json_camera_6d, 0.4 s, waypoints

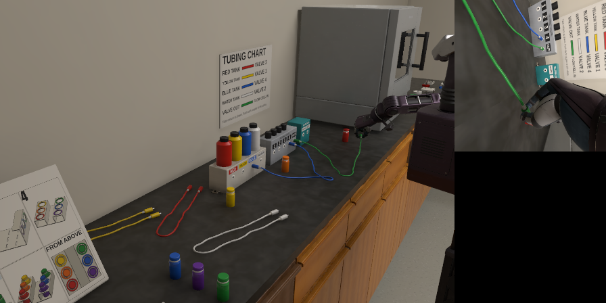R 571 -67 1853, 11 61 78, -98 -4 18, 2, tips 13 29 104, 13 50 106, 5 37 56, -8 34 50, -18 33 45. Base. Camera 653, 1 -94 -35
{"arm": {"position": [0.571, -0.067, 1.853], "rotation": [-0.144, 0.789, -0.597, -0.983, -0.045, 0.179], "gripper": 0.002, "thumb": [0.013, 0.029, 0.104], "index": [0.013, 0.050, 0.106], "middle": [0.005, 0.037, 0.056], "ring": [-0.008, 0.034, 0.050], "little": [-0.018, 0.033, 0.045]}, "base": [0.000, 0.000, 0.000]}

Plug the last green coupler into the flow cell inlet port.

{"arm": {"position": [0.571, -0.067, 1.851], "rotation": [-0.145, 0.789, -0.597, -0.983, -0.045, 0.179], "gripper": 0.000, "thumb": [0.014, 0.038, 0.101], "index": [0.014, 0.041, 0.103], "middle": [0.005, 0.037, 0.056], "ring": [-0.008, 0.034, 0.050], "little": [-0.017, 0.033, 0.045]}, "base": [0.008, -0.040, 0.098]}
